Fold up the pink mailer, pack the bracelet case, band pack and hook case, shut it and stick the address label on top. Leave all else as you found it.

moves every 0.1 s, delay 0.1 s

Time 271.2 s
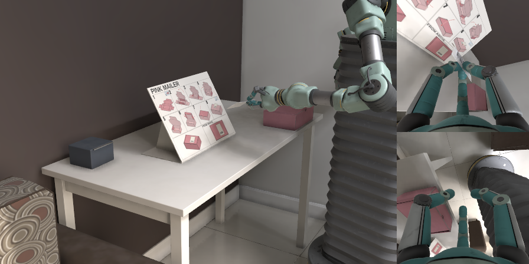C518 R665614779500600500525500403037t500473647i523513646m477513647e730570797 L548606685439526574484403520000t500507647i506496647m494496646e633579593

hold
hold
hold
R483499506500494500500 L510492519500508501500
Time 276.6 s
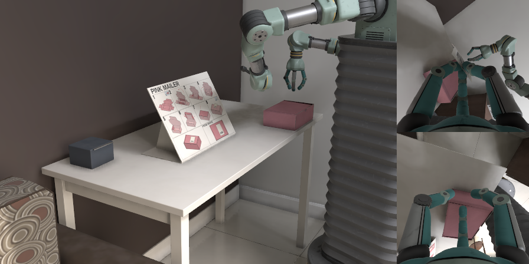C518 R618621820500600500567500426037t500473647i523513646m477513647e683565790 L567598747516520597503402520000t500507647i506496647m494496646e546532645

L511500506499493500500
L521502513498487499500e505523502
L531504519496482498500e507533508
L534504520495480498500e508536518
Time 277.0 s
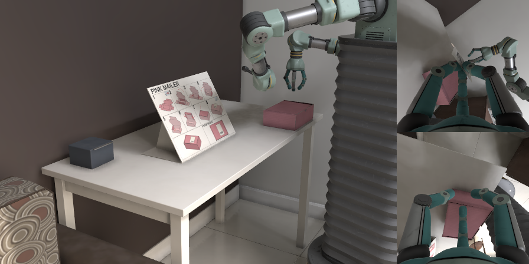C518 R618621820500600500567500426037t500473647i523513646m477513647e683565790 L569598748510521597502402521000t500507647i506496647m494496646e547534645

L535505521494478498500
L536507523494476498500
L538509525493474497500
L541510527493473497500
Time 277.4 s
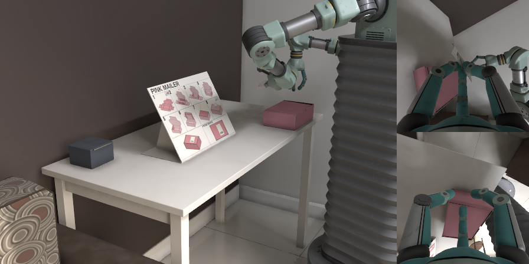C518 R618621820500600500567500426037t500473647i523513646m477513647e683565790 L580600756487526596493403525000t500507647i506496647m494496646e550547653

L543510527492472497500
L543511527492472498500
L543512528493471497500e571569557
L542514528493471497500
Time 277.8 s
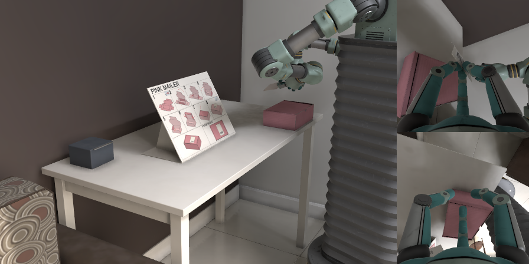C518 R618621820500600500567500426037t500473647i523513646m477513647e682565790 L593604765460535585481406529000t500507647i506496647m494496646e563569672

L542514529493471497500
L541515528493472498500
L541515528493472498500
L532511521495479498500
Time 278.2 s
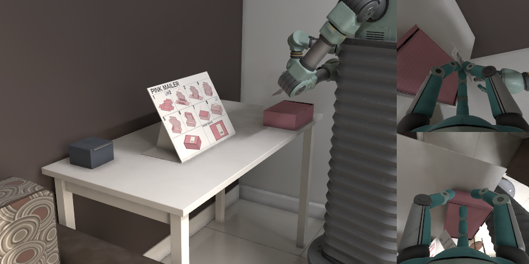C518 R618621820500600500567500426037t500473647i523513646m477513647e682565790 L606609775436543564467410528000t500507647i506496647m494496646e593589689

L520505512497487499500
hold
hold
hold
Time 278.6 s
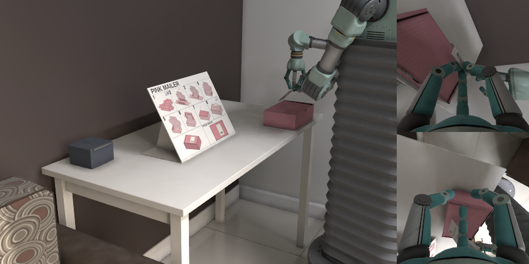C518 R619621820500600500567500426037t500473647i523513646m477513647e682565790 L614613780425547547461412526000t500507647i506496647m494496646e614594698

hold
hold
R501498499 L500498499
hold
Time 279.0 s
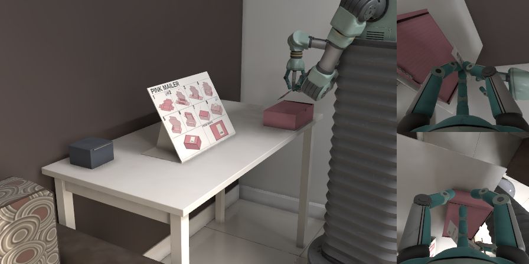C518 R618621820500600500567500426037t500473647i523513646m477513647e682565790 L614613780425547548461412526000t500507647i506496647m494496646e614594698

L499498498
hold
hold
hold
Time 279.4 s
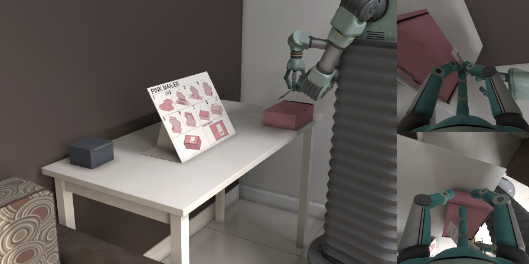C518 R618621820500600500567500426037t500473647i523513646m477513647e682565790 L614612780426547548461412526000t500507647i506496647m494496646e613594698

R495498488500498500500 L501505498
R490498478500495500500 L501511497500501500500
R486498468500493500500 L502516496
R485498467501493500500 L501515496
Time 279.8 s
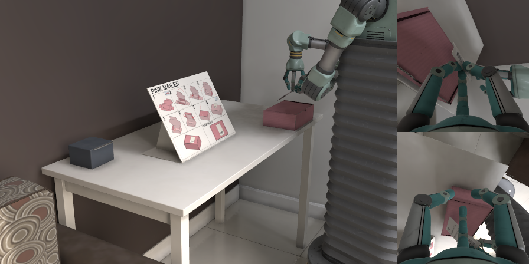C518 R616621816500600500569500428037t500473647i523513646m477513647e682565789 L614615779426547548461412526000t500507647i506496647m494496646e613594697

R485498467500493500500 L502514496
R485498467500493500500 L503512496
R485498467500493500500e486506485 L504511496
R485499467500493500500 L505510497
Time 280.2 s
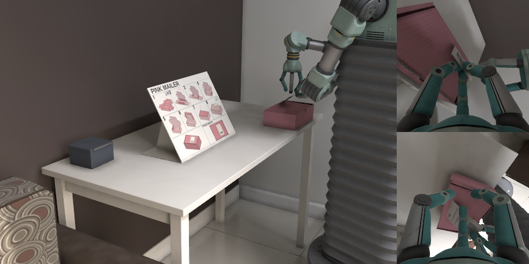C518 R611621805500600500575500434037t500473647i523513646m477513647e679568786 L615620778426547548461412526000t500507647i506496647m494496646e613595696

R486499469500494500500 L505510497
R487500471500493500500 L504510496e499499502
R489502474500493500500 L504510496
R491504477500493500500 L504509496
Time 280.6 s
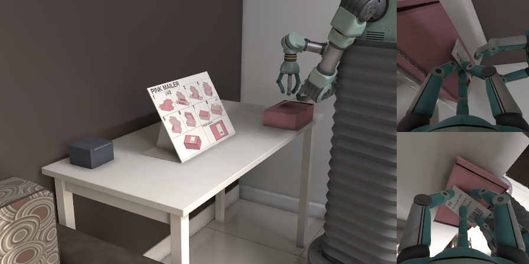C518 R606621795500600500580500440037t500473647i523513646m477513647e675570781 L616624777426547548461412526000t500507647i506496647m494496646e614595696

R493506480500495500500 L504510497
R494507483 L505510497
R496509485 L505510497
R498510487 L504509497
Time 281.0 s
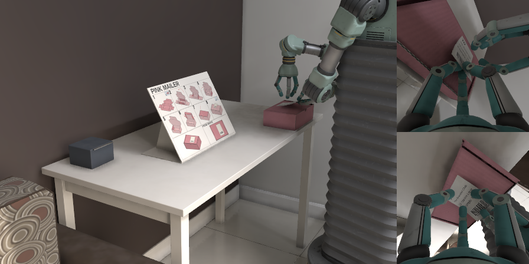C518 R603623789500600500583500445037t500473647i523513646m477513647e672571777 L617628777426547548461412526000t500507647i506496647m494496646e615596696

R501512491 L503506497
R502513494
R502513497
R502512498
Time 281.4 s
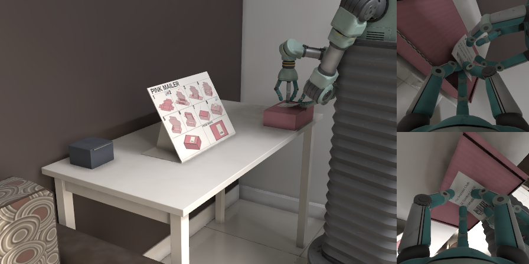C518 R603628786500600500583500445037t500473647i523513646m477513647e672573775 L618630776426547548461412526000t500507647i506496647m494496646e615596695

R501509499
R501507499
R501505499
R501504499
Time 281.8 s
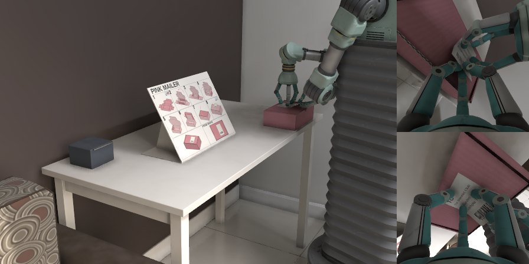C518 R603632786500600500583500445036t500473647i523513646m478513647e672574774 L618630776426547548461412526000t500507647i506496647m494496646e615596695

hold
Ri500500501m498499501
hold
hold
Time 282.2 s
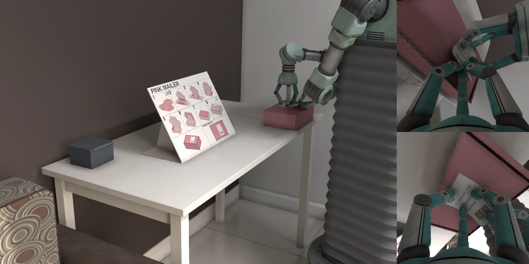C518 R602632786500600500583500445036t500474647i523513646m478514646e672574774 L618630776426547548461412526000t500507647i506496647m494495646e615596695

Lt500495498i495504497m505503497
Ri501500501m498499501 Lt500499500i500501500m500501500
Lt500501500i501499500m499499500
Rm497499501 Lt500502500i502499500m498499500
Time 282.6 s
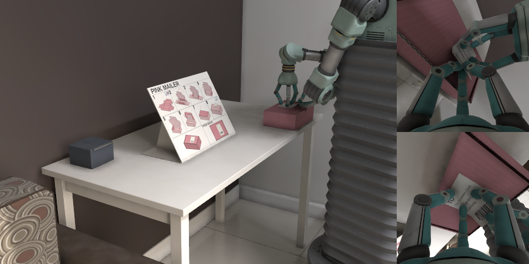C518 R602632786500600500583500445036t500474647i522513647m478513647e672574774 L618630776426547548461412526001t500509648i506495647m493495647e615596695

R502502499 Lt500504499i504498499m497499499
Lt500508499i508497499m493497499
Lt500506499i509497499m492497500
Li509498500m492497501
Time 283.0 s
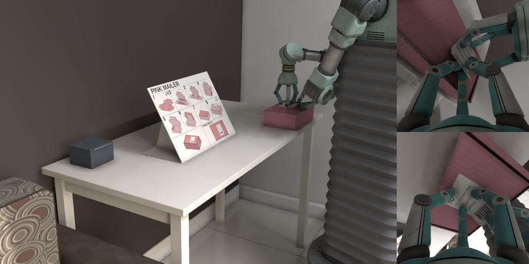C518 R602632786500600500583500445036t500474647i522513647m477513647e672574774 L618630776426547549461412526011t500515647i509492646m489492646e615596695

Ri502500500m498500500 Lt500501500i508499501m495499501
Ri503500500 Li507500501m500501500
L500499498500500500500
Rt500498501 Li506501501m502501500
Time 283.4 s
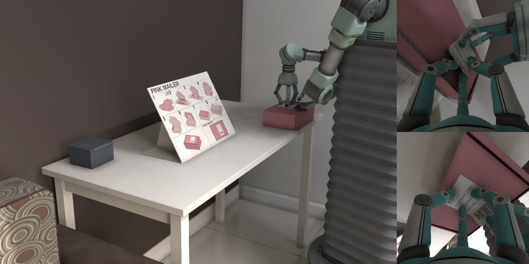C518 R602632786499600500583501445037t500475646i523513646m476513647e672574774 L618630776426547549461412526019t500517647i514490645m484491646e615596695

Li504502501
Rt500497501i501500501m501500500 Li498501501
L502499498i496500500
L505499497i496500500
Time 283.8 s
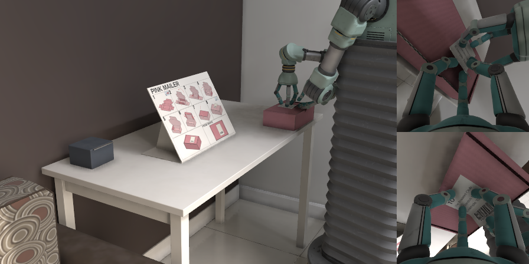C518 R602632786499600500583501445037t500475646i524513647m476513647e672574774 L618630776426547549461412526019t500517647i517492647m485492646e615596695

Rt500496501 L508499495
Rm501500500 L509499494
L510499493
Rt500496502i501501501 L510499493
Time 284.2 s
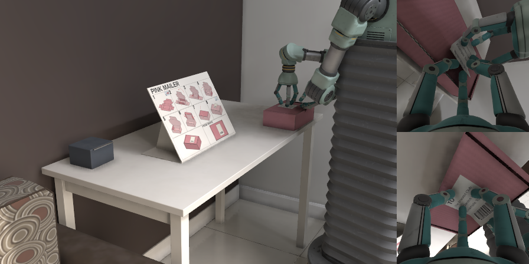C518 R603632786499600500583501445037t500474646i523513647m477513647e672574774 L621630774426547549461412526018t500517647i514492647m485492646e617597694

L510499493
Ri500501501 L509499494
L507499495
L505499497
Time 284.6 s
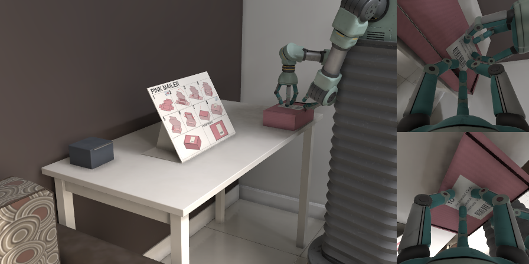C518 R603632786499600500583501445036t500474646i523513647m477513647e672574774 L624630772426547549461412526017t500517647i514492647m485492646e619598693

Ri500501500 L502499498
Rt500495501
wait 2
Rt500495502
hold
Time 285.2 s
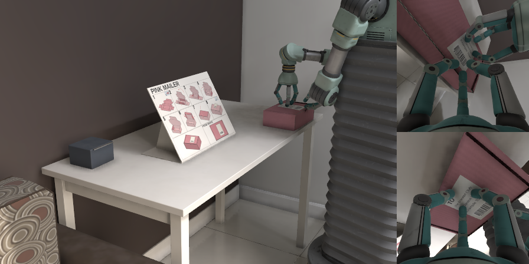C518 R603632786499600500583501445037t500474646i523513647m477513647e672574774 L625630772426547549461412526017t500517647i514492647m485492646e620598692

L499499499
hold
hold
hold
R501496499i500501500 L501494491
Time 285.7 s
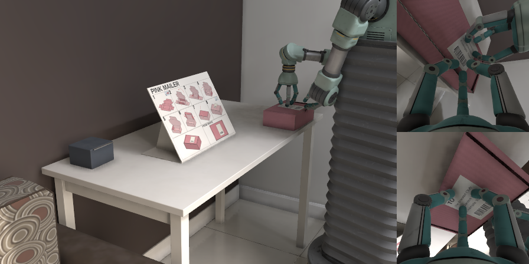C518 R603632786499600500583501445037t500474646i523513647m477513647e672574774 L624630772426547549461412526017t500517647i514492647m485492646e620598692

R503490498 L500489482
R512488493500501500500 L492484472
R520490488500502500500t500501500i500499500 L481482466
R520500488t500503499 L467481461e464501465
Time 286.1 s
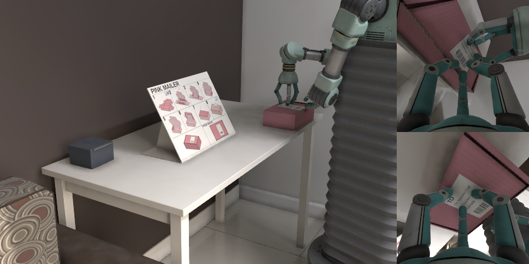C518 R603630786499600500583501445040t500469648i523514647m477513647e673574775 L624628767426547549461412526017t500517647i514492647m485492646e619600688

R512507492t500504499 L457482458
R504511497 L449483457
R500511499t500501499 L446485456
R500507499 L446487456
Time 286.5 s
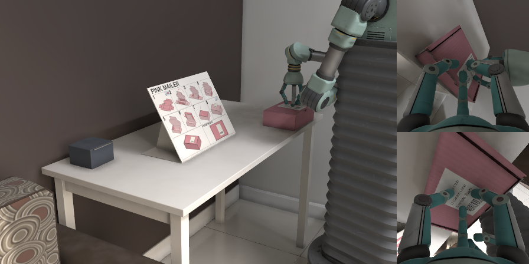C518 R608632783499600500582501443037t500473647i523513647m477513647e678578775 L611622754426547549461412526017t500517647i514492647m485492646e606600675

R501504499 L450488458e450479458
R502496498 L465492470
R503489498t500498501 L482495485
R510487493m500501500
